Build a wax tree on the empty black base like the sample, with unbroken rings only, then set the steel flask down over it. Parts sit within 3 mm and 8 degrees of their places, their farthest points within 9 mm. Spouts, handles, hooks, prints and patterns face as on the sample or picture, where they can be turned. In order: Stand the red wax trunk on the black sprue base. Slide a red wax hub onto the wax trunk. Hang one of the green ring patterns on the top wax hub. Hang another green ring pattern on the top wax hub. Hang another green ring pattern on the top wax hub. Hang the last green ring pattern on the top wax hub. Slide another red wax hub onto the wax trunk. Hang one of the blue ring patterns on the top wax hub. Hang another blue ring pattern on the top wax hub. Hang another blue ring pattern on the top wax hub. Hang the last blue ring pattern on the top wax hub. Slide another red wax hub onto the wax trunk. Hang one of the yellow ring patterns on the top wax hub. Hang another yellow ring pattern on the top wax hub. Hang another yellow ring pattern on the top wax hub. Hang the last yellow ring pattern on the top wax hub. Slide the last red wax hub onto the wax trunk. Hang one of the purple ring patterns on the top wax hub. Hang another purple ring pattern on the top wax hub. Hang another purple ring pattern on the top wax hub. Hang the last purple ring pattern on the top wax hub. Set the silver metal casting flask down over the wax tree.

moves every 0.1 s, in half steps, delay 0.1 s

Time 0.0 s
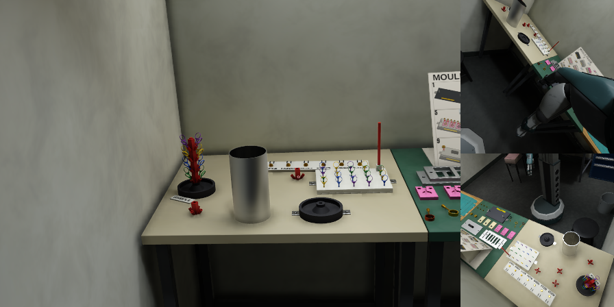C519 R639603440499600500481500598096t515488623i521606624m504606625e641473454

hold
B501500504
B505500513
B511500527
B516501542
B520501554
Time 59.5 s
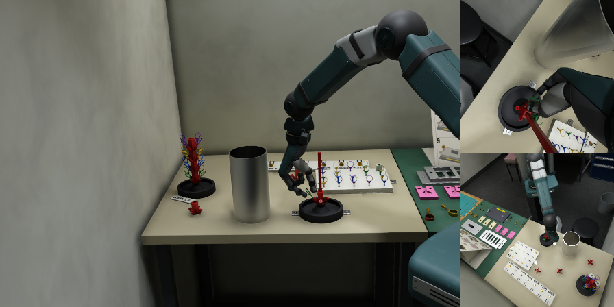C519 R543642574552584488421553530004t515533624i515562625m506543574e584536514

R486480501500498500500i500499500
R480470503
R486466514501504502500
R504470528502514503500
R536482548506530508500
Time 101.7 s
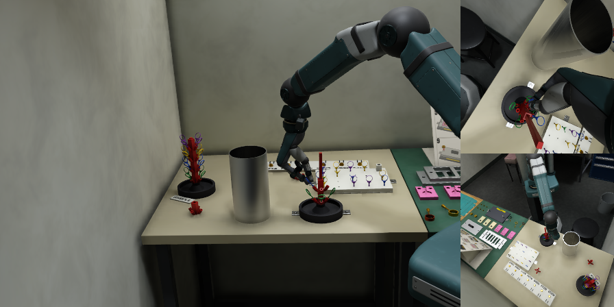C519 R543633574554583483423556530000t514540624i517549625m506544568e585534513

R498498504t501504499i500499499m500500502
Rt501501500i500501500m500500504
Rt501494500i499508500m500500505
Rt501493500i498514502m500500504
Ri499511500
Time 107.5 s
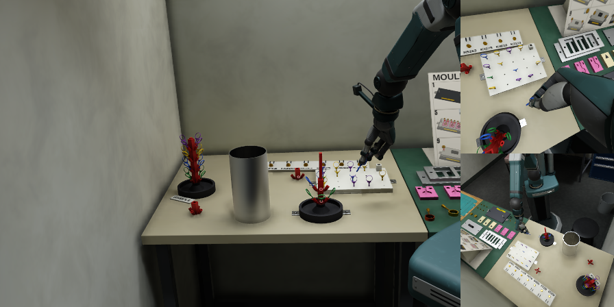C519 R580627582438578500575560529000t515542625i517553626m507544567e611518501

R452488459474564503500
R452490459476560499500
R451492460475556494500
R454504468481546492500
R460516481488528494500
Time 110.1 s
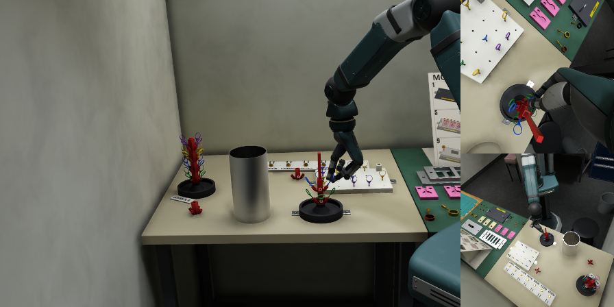C519 R559633572444582511579557477000t515542625i517553626m507544568e599523505

hold
hold
hold
R500502500m500500499
hold
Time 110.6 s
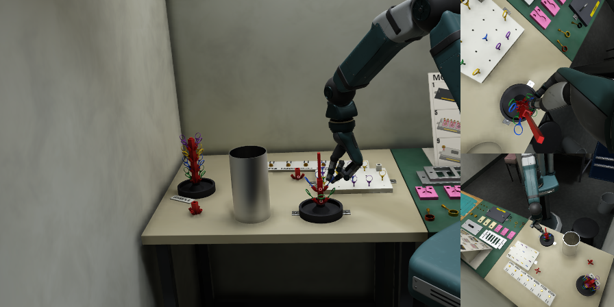C519 R559633572444582511579557476000t515542625i517553626m507544568e599523505

R503500500
hold
hold
R502498499
Rt500502499i500498499m500500502
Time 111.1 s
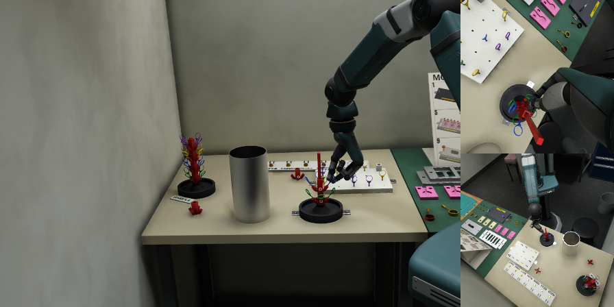C519 R560633572444582511579557476000t515542625i517553626m507544567e599522505

Rt500495500i499504500m500499505
Rt500491500i499507500m500500506
Ri499507500m500500505
hold
hold
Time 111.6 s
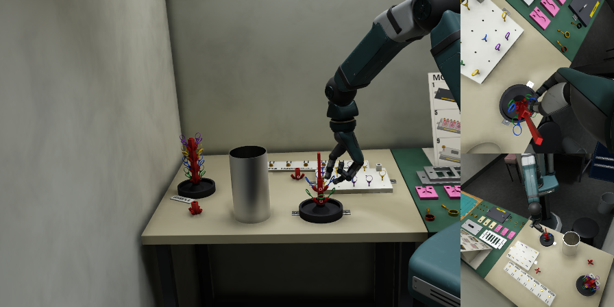C519 R560633572444582511579557476004t515533625i515561625m507544574e599522505

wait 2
R503498500
R504494499500502500500
R514478499500504500500
R524466499
R527464512504494502500
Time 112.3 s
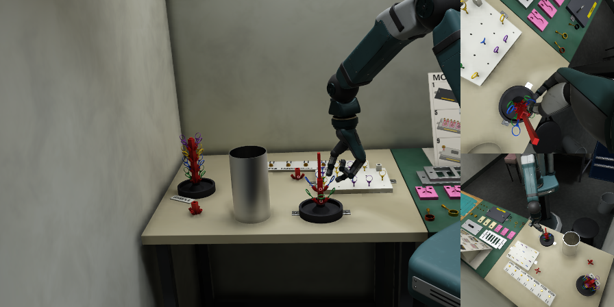C519 R562629571444582512578557475004t515533625i515561625m507544574e601521502

R525472529509484505500
R515490554515466509500
R506506572519450508500
R500516584524440504500
R498518588528436503500
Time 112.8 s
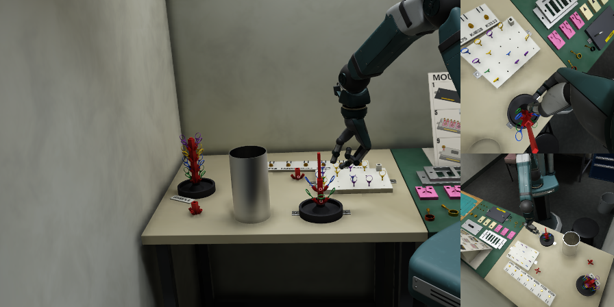C519 R565627585438578503578562509004t515533625i515561625m507544574e604522507

R497516589530434499500
R498516591530434496500
R498516591532434492500
R497518589533434490500
R495518588534436486500
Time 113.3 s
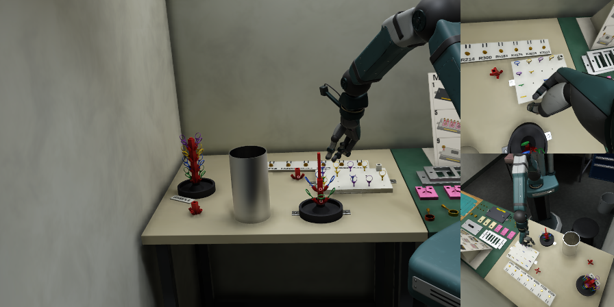C519 R565631608445582488558549566004t515533625i515561625m507544574e603531519

R494520586535436483500
R493518587537436479500
R491518586537436476500
R492520580536440474500
R493528572533446474500
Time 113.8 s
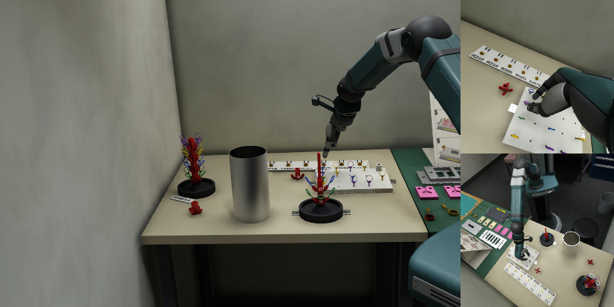C519 R564637631472596491512513598004t515533625i515561625m507544574e601544530

R494540551524462481500
R495550529514480489500
R499548511508492497500
R500540503
R500524500
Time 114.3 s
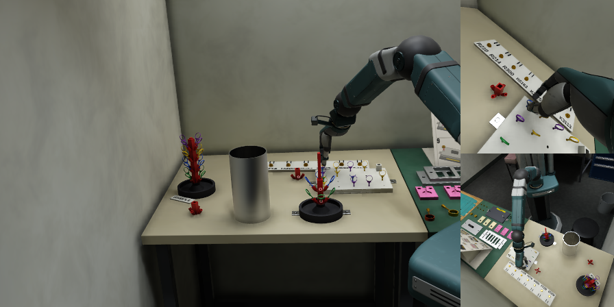C519 R564647637480598496499503600004t515533625i515561625m507544574e600553536

hold
hold
hold
R499500498t500507500i500495500
hold
Rt501507500i501494500
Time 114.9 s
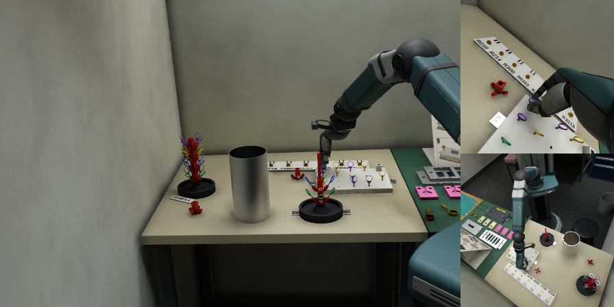C519 R564648637480598497499503600000t515538625i516557626m507544574e600553536

Rt501506500i501494500
R500488500t500503500
R500474500t500506498i501495498m500500499
R500452500i501495498m500500497
R498438497499498498500t500506498i500495498
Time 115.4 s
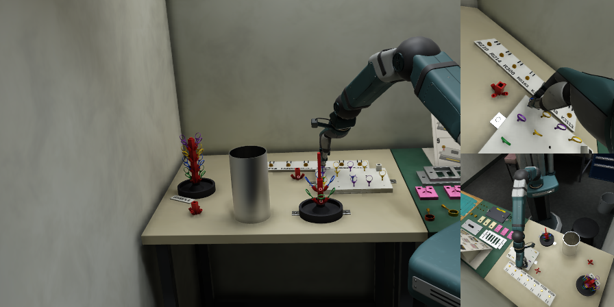C519 R563643637480598497499503600000t515543625i517553626m507544573e600551535

R492436486498488491500m500500497
R482444471498474484500m500500497
R472456448496456472500m500500497
R463464430496440465500m500500497
R458470421496432462500
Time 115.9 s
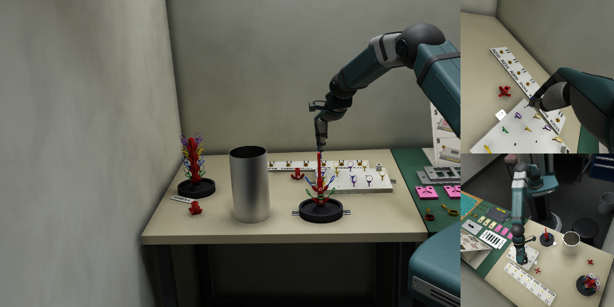C519 R560631629496600492477507597000t515543625i516553626m507544569e598542528

R457474417495428461500
R460476414493426462500i501495498
R462476413494424464500
R462476413494422467500
R463476412494420467500
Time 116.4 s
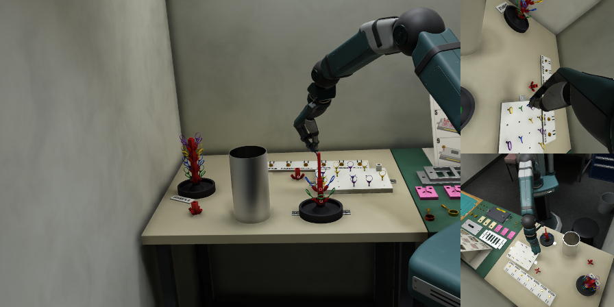C519 R552624608532595499427526564000t515543625i516553625m507544567e594534518

R463480412492418468500
R466482412492418471500
R467488414490416472500
R472492413490414472500
R480500414489414473500
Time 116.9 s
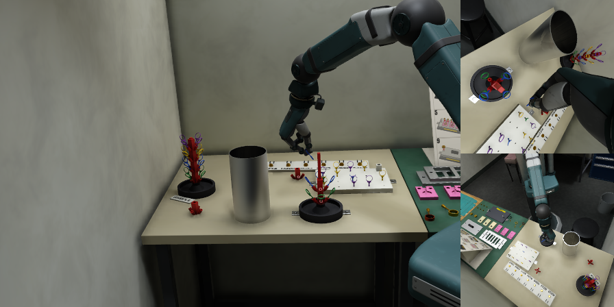C519 R544619585548583528415552492000t515543625i517553625m507544567e590528508

R491504415489414476500
R506510417485416478500
R518514420484420480500
R527522428482426481500
R531528440483434485500
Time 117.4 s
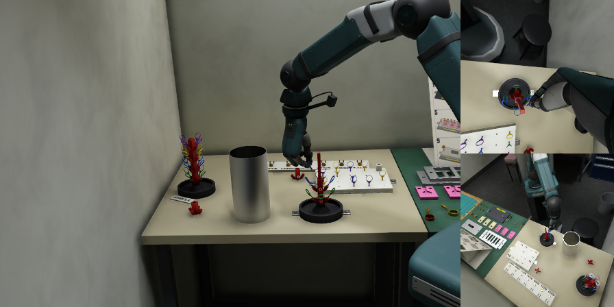C519 R545621566536579549449561439000t515543625i517553625m507544567e590523499

R528534468487452490500
R521536491491472495500
R512532506495490497500
R505522509
hold
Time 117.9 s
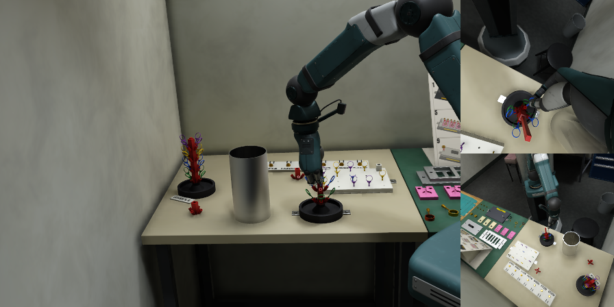C519 R549629561526582552474557422000t515543625i517553625m507544567e589524501

hold
hold
R500504503
R498506507499500498500
R498508507
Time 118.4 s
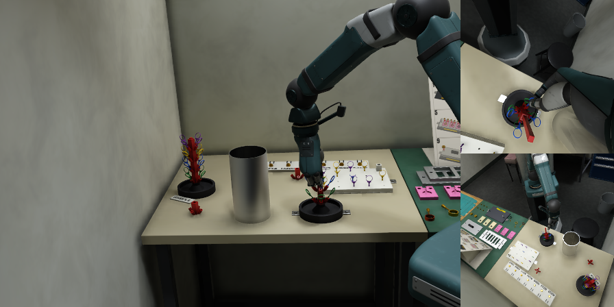C519 R549630562526582551474557422000t515543625i517553625m507544567e589525502

R501510507
R503508508500502500500
R503506510
R503506510500502500500t501506499
R503508510i501495499
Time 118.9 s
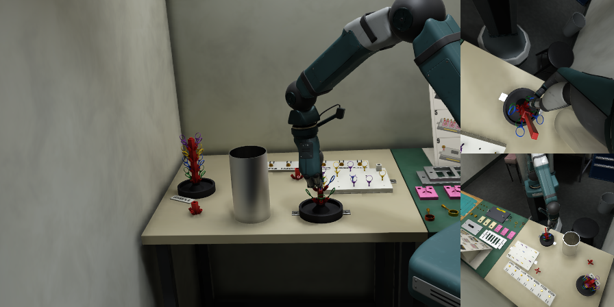C519 R550632564527582550473557422000t515543625i517553625m507544567e588526504

R503508508500502500500
R503508508
hold
Ri501494498
hold
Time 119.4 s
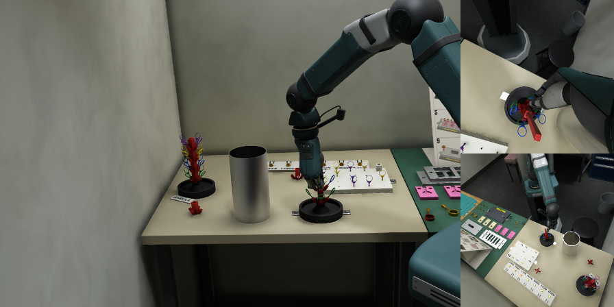C519 R550633565527582550473557422000t515544625i517553626m507544567e588527505

Ri500495498
hold
hold
R502500499501490502500t501506498
R502500499502480503500
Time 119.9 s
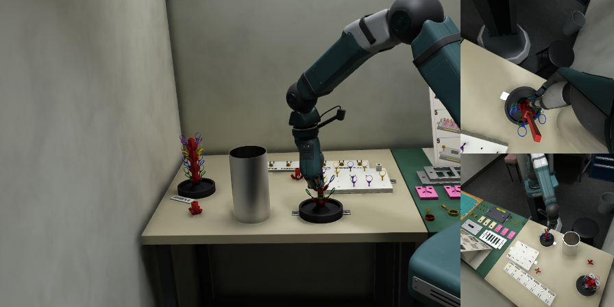C519 R550633565526582551474557422000t515544625i516553625m507544567e588526504

R500500497502484503500
R499500498501492502500
Rt501502499i501498499m500500502
Rt501495500i500504500m500500505
Rt500491499i499507500m500500506
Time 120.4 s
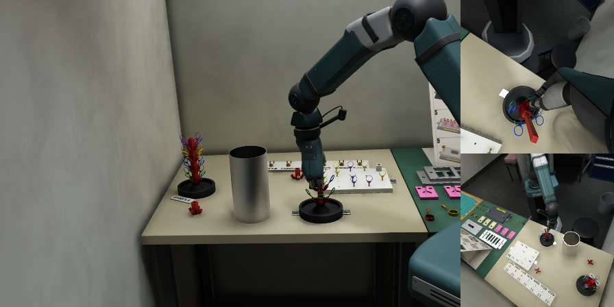C519 R550633565521582554479557421000t515542625i517554625m507544570e589526503

R500500500t500491499
hold
Rt500497500
Ri500501500
hold
R499496498
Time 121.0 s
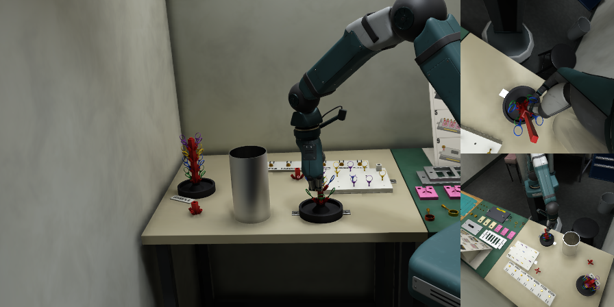C519 R550633565521582554479557421004t515533624i516560625m507544574e589526503

R499492496
R499480486500498500500
R498468478
R491460482504506502500
R479462493509520505500
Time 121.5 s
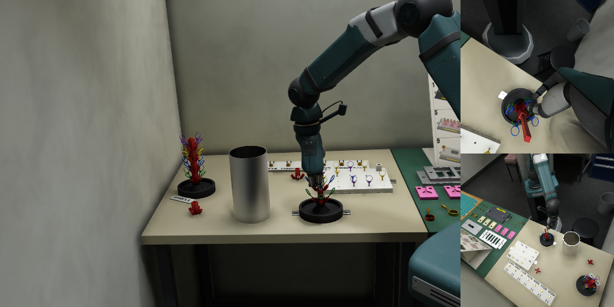C519 R549626561521581555477558422004t515533624i516560625m507544574e591522499

R467472516514540512500
R460482537519560518500t500494500i499506500
R464492554519576524500t500493500i499507500
R473498562517584528500
R488504568514588530500i500503500
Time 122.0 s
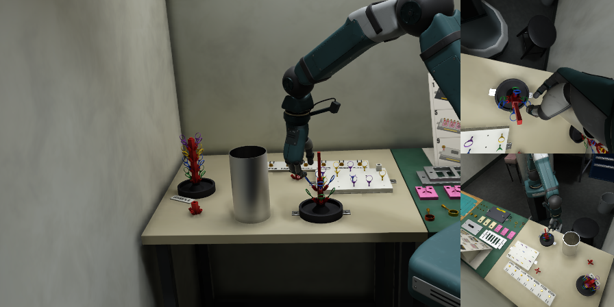C519 R541622571537579550434560454013t515527624i515566625m507544574e590523500

R500506571512590531500
R513508574509590534500
R520512574507590535500
R523514574504590538500
R521516575503590539500
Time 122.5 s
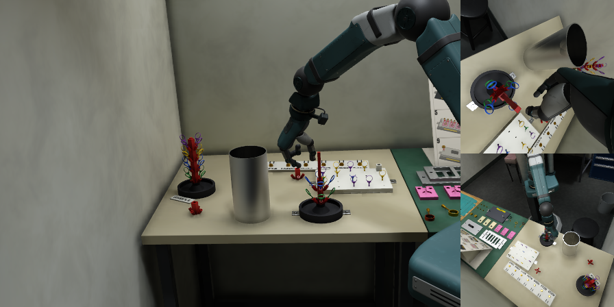C519 R544625588542588522410536525014t515526624i515567625m507544574e592527508

R518518578502588542500
R514518578502584544500
R508520578500582546500
R504520576500580548500
R504520576500576551500
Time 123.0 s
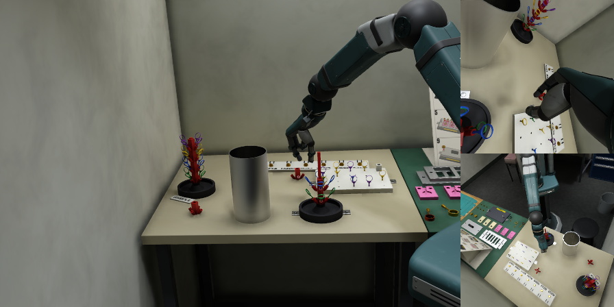C519 R545630607511599499444507583014t515526624i515568625m507544574e594533517

R504520573500572551500
R506520572499570554500
R506522572499570557500
R509524572499568560500
R511530568497562558500
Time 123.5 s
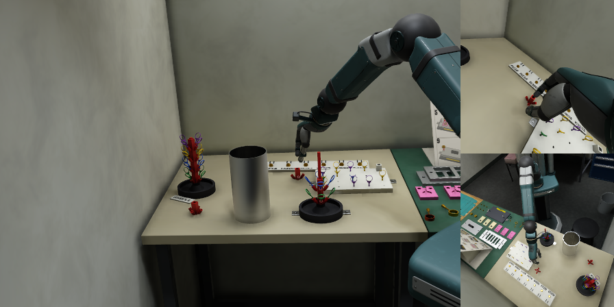C519 R544635625463593505504496600014t515526624i515568625m507544574e594541526

R510538558500550551500
R509546544499538541500
R507544525499522524500
R505538509500508510500
R504522502
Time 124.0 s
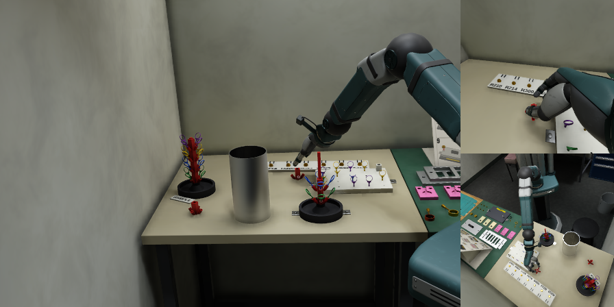C519 R544644635441579518533503595014t515526624i515568625m507544574e594551532

hold
R503500500500500500500
hold
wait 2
R500508500
R502518499
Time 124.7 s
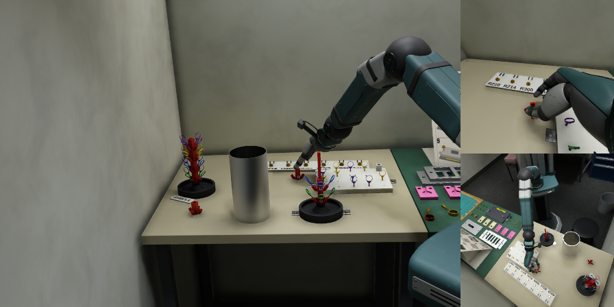C519 R544646635441578518533503594014t515526624i515568625m507544574e594552533

R502524499
R500520500t500501500i500499500
R500512500t501505499i501495499m500500499
R500506500t500504500i500497500m500500501
Ri500497499m499500500
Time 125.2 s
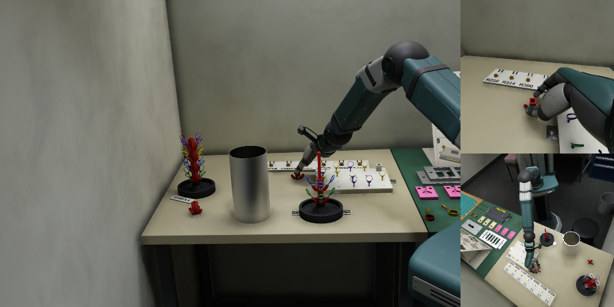C519 R544650635441578518533503594010t515528624i516565625m507544573e593554534

Rt500502500i500498500m500500501
R500500500498502501500i500498500m500500499
R500500500500502503500t500503500i500498500m500500501
R502502499500504503500t500501500i500499500m499500500
R502502499498504504500t500504499i500497499m500500498
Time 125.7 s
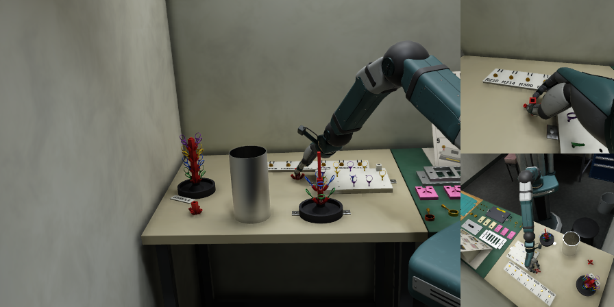C519 R544650635440578519534503594006t515532624i516562625m506544574e593554534

R500500500498504504500t500504500i500497500m500500501
R500500500m500500501
R500498500t500501500i500499500m500500501
R501494502t500504498i500496498m500500497
R500480500
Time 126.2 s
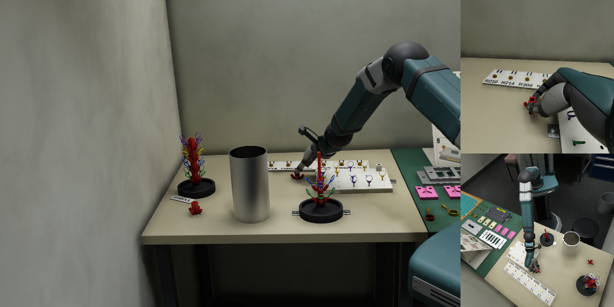C519 R544650635439577519535505593004t515533624i516561625m506544574e593554534

R501460494t500506499i501494499m500500497
R505438473m500500497
R506422449500498500500m500500497
R508414423502496499500m500500497
R510414403500494497500
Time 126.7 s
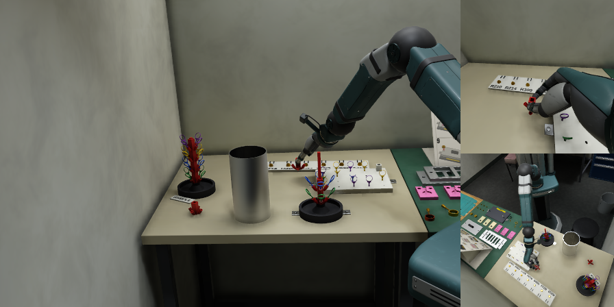C519 R546634626438576519534504594002t515534624i516560625m506544569e596539525

R511414394500492497500t501506498m500500497
R510414393500492497500
R510416393500492497500
R509418391499492498500i501494498m500500498
R508420391499492498500
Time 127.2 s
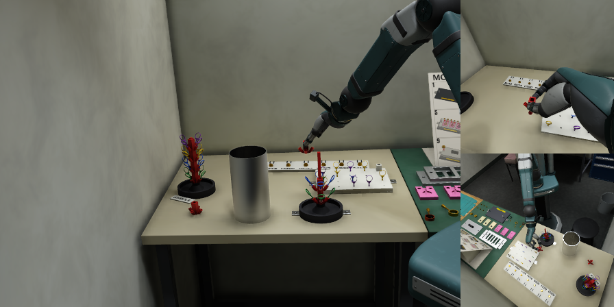C519 R549614602439577517529503596002t516534624i516560625m506544566e605518499

R507426395500492497500
R507450408502492499500
R505478422499492498500
R502500450
R499508473
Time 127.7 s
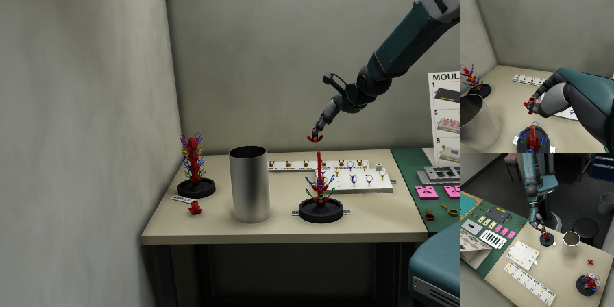C519 R552602579439578513523502597002t516534624i516560625m507544564e613511479

R497508490500498500500
hold
R499502498
hold
hold
hold
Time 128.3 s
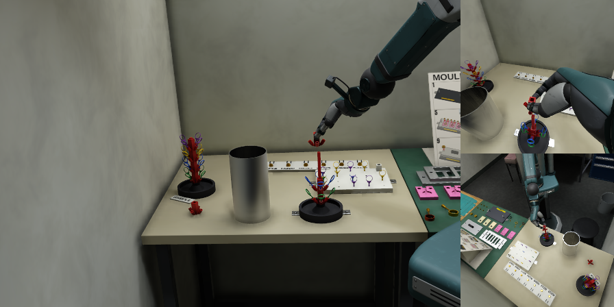C519 R552603576439578513522502597002t516534624i516560625m507544564e613511479

R503506488
R505512478
R505514483
R501514494
R500516500
R500518500
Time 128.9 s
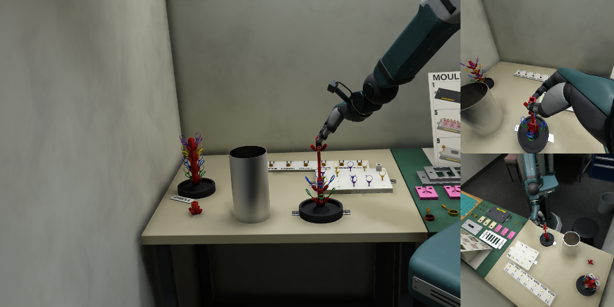C519 R553606574438578512522502598002t516534624i516560625m507544564e613511479

R500522497500502503500
R502528496501502504500
R503536495501502504500
R502544496501502504500
R500556497501502504500
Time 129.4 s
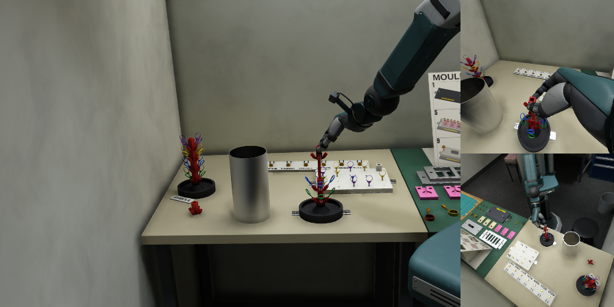C519 R553613573437576514523502597002t516534624i516560625m507544564e610512484

R502562499
R502552499
R502534499
hold
R501504502
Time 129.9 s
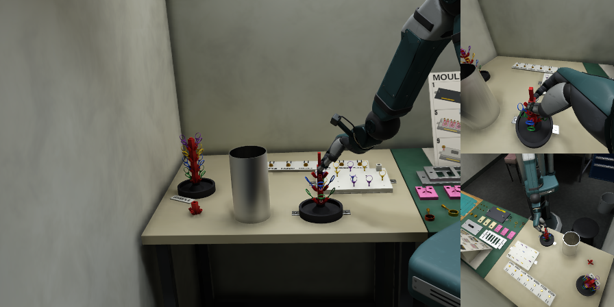C519 R553625572436575514524502597002t516534624i516560625m507544564e606515492

hold
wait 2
Rt499503499i500497499
Rt499500500i500499500
Rt500498500i500502500
Rt500496500i500504500
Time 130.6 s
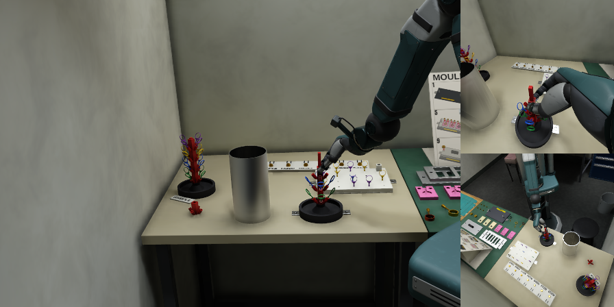C519 R553625573436575514524502597004t516533624i516560625m507544564e606515492

hold
Rm500500502
hold
Rt500499500i500501500m500499507
R506494498501502502500i499501500
R518486496501504502500m500501504
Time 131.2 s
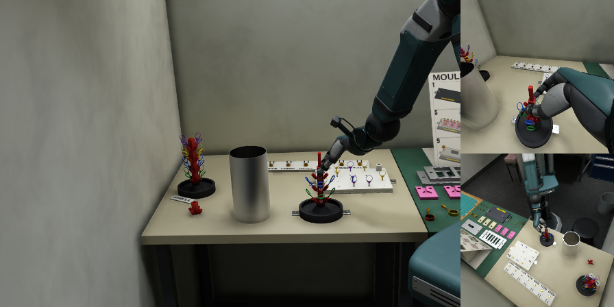C519 R553625573436575514524502597009t516529624i516564625m507543569e606515492

R529476495500506500500m500500502
R538468496499506496500m500500502
R534474511500502490500
R523494535498494481500m500500502
R508518565498486471500t500501500i500499500
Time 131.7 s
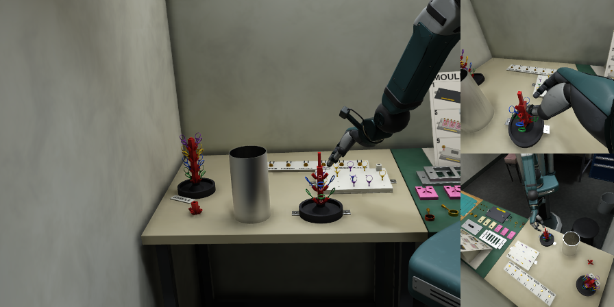C519 R561619573439578516527501596010t515529624i515565625m507543573e610513487

R498536588496478462500t500505499i501495499m500500499
R494546599496472460500t500501500i500499500m499501500
R494552602493468459500t500504499i501496499m500501499
R493554597493468462500t500499500i500501500m500500501
R492554590494468467500t500503499i500497499m500500499
